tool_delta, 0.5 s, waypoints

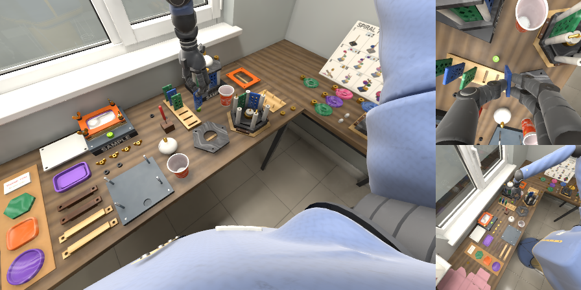R -92 473 612, 5 100 -3, 83 -6 -55, 3, tips 0 -12 176, 15 13 178, -15 13 178. Base. Camera 648, 0 83 56, 100 0 0

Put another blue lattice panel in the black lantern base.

R566638450499505430497t500514493i500490496m500489495 B500500500
